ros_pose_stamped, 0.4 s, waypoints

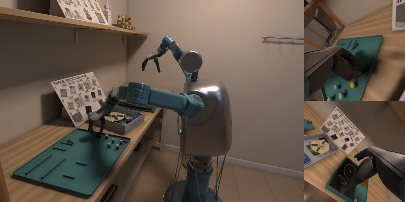R 425 -121 330, 0 0 -100, 100 0 0, 96, tips 15 -12 123, 21 106 124, 4 106 125. L 578 334 42, 0 0 -100, -51 -86 0, 25, tips 15 -27 124, 24 -66 125, 6 -67 126. Base. Camera 82 1102 529, 24 -92 -32, -96 -27 6
right_pose: {position: {x: 0.4246, y: -0.1210, z: 0.3295}, orientation: {x: 0.707, y: 0.707, z: 0.000, w: 0.000}}
right_gripper: {position: 0.0960}
right_thumb: {thumb_x: 0.0150, thumb_y: -0.0120, thumb_z: 0.1231}
right_index: {index_x: 0.0212, index_y: 0.1056, index_z: 0.1243}
right_middle: {middle_x: 0.0040, middle_y: 0.1063, middle_z: 0.1253}
left_pose: {position: {x: 0.5782, y: 0.3343, z: 0.0420}, orientation: {x: 0.964, y: -0.265, z: 0.000, w: 0.001}}
left_gripper: {position: 0.0247}
left_thumb: {thumb_x: 0.0148, thumb_y: -0.0269, thumb_z: 0.1244}
left_index: {index_x: 0.0241, index_y: -0.0664, index_z: 0.1252}
left_middle: {middle_x: 0.0062, middle_y: -0.0668, middle_z: 0.1256}
base: {forward: 0.0000, left: 0.0000, turn_left: 0.000}

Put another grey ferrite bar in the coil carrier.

right_pose: {position: {x: 0.4246, y: -0.1210, z: 0.3296}, orientation: {x: 0.707, y: 0.707, z: 0.000, w: 0.000}}
left_pose: {position: {x: 0.5788, y: 0.3335, z: 0.0199}, orientation: {x: 0.964, y: -0.266, z: 0.000, w: 0.001}}
left_gripper: {position: 0.0248}
left_thumb: {thumb_x: 0.0149, thumb_y: -0.0268, thumb_z: 0.1243}
left_index: {index_x: 0.0240, index_y: -0.0665, index_z: 0.1252}
left_middle: {middle_x: 0.0061, middle_y: -0.0669, middle_z: 0.1256}
base: {forward: 0.0000, left: 0.0002, turn_left: 0.000}
